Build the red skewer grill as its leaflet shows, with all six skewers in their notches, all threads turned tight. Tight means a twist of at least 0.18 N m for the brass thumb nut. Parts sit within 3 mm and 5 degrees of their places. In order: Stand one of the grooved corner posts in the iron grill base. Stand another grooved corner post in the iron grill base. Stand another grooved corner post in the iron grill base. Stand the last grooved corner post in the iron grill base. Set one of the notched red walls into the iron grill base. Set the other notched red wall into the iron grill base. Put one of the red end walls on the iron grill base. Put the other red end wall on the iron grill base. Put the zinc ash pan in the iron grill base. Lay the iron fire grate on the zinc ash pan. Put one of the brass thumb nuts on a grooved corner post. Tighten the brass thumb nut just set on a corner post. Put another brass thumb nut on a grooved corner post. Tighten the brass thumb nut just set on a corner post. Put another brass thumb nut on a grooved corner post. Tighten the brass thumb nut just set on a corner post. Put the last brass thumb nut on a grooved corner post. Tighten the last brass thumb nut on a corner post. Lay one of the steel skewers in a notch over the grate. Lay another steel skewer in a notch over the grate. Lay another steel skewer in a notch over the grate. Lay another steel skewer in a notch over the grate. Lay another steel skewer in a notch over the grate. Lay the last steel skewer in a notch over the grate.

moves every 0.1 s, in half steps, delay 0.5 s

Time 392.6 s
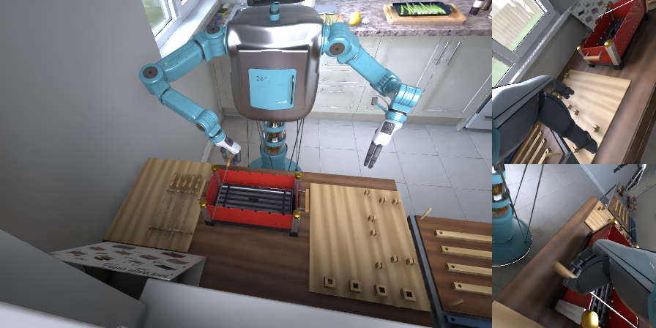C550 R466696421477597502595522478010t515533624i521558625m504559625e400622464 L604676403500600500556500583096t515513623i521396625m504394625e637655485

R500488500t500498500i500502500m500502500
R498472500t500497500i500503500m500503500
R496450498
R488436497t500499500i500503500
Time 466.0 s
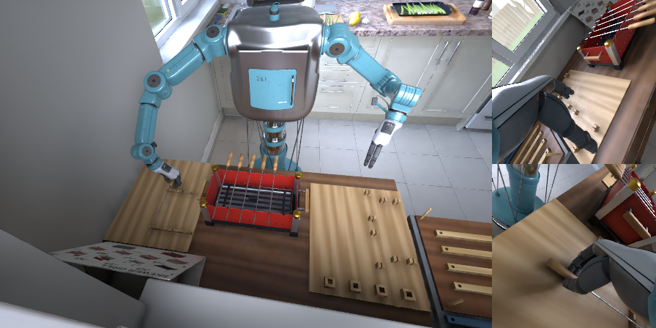C550 R395723415475597506594526477014t515531625i521560625m504561625e398633472 L604676403500600500556500583096t515513623i521396625m504394625e637656485

Rt502522492i499485494m501492497
hold
hold
R500490500t503522491
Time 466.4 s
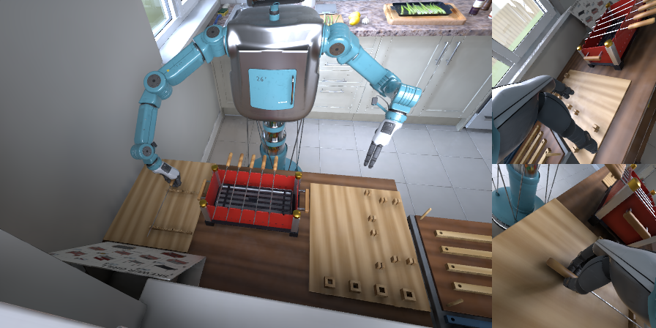C550 R395723415475597506594526477011t515534624i521559625m504561625e398633472 L604676403500600500556500583096t515513623i521396625m504394625e637656485

R500474500
R500450500
R500430500
R500412500
R500400500e475444526
R500392500500500500500e477444524
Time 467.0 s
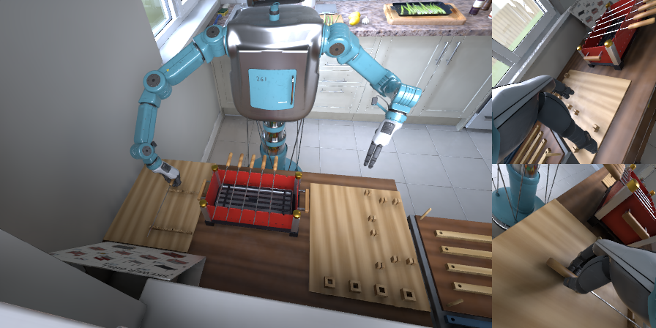C550 R395722415475597506594526477010t515535624i521559625m504560625e398633472 L604676403500600500556500583096t515513623i521396625m504394625e637656485

R502390500e481450524
R520402500498500500500
R549418497
R579450496
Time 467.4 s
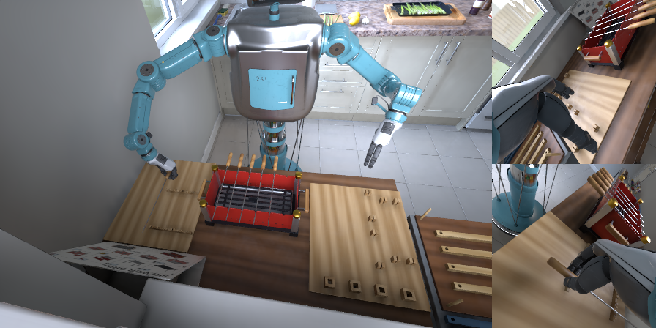C550 R395706415475597506594526477010t515535624i521559625m505561625e393625476 L604676403500600500556500583096t515513623i521396625m504394625e637656485

R599480494
R609496493500500500500
R613500494e513494471
R613500496e516494467
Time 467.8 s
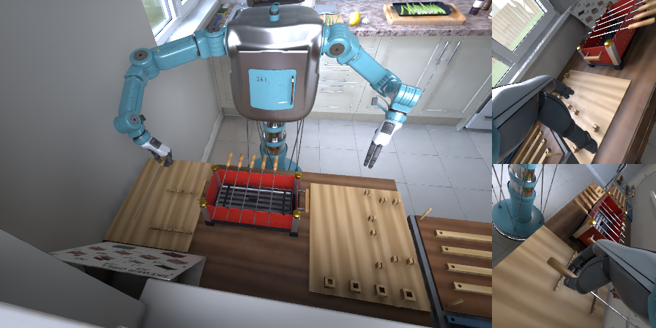C550 R398684415475597505594526477010t515535624i521559625m505561625e389614482 L604676403500600500556500583096t515513623i521396625m504394625e637656485

R611500496e520496460
R611502496e525498454
R611500494498500500500
R613500496
